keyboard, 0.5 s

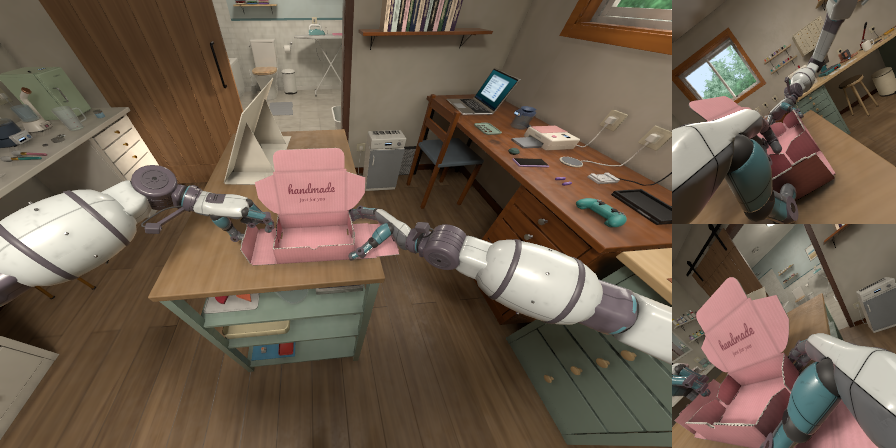R 43 494 434, -91 42 -6, -7 -1 100, 119, tips 22 -17 149, 30 132 148, 6 132 155. L -219 472 416, 41 91 3, -91 41 -7, 36, tips 22 -19 140, 23 -96 141, 9 -55 93. Base. Head -6 46. Camera 523, 0 72 70, 100 0 0

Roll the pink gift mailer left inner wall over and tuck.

R> x6 L> a5 f4 j3 x4 thumb 0 0 -1 index 2 8 -6
